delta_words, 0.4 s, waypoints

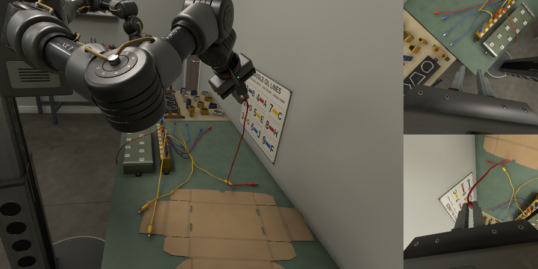R 135 224 715, 46 71 53, -71 65 -26, 11. L -268 312 1321, 28 91 -29, -73 1 -69, 27. Base. Camera 1496, 4 44 90, 100 -9 0

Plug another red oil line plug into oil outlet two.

R right 0 close 11 L right 0 B500500500
